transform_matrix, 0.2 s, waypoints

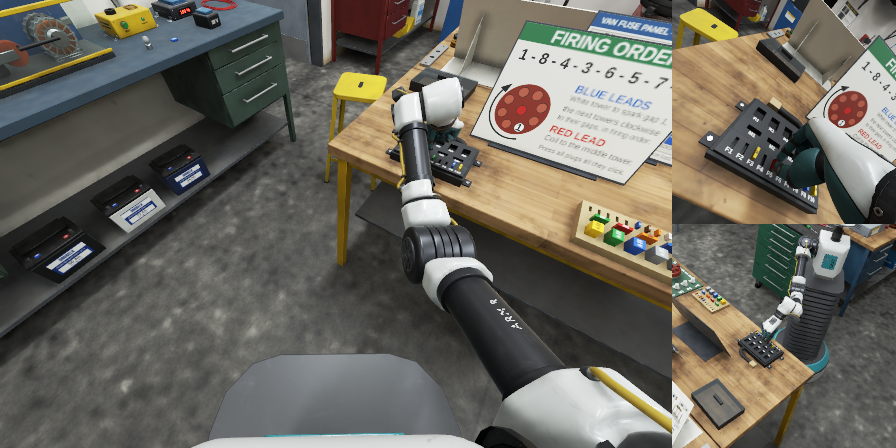R 700 -274 65, 4 -3 -100, 81 -58 5, 0, tips 15 38 124, 17 54 125, 6 43 74, -10 41 66, -21 39 59. Base. Camera 103 -4 530, 59 -1 -81, -1 -100 0
matrix: 0.581 0.813 0.039 0.700 0.814 -0.580 -0.026 -0.274 0.002 0.047 -0.999 0.065; gripper: 0.000; thumb: 0.015 0.038 0.124; index: 0.017 0.054 0.125; middle: 0.006 0.043 0.074; ring: -0.010 0.041 0.066; little: -0.021 0.039 0.059
base: 0.000 0.000 0.000

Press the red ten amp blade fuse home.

index: 0.016 0.056 0.125; middle: 0.006 0.044 0.075; little: -0.021 0.039 0.060
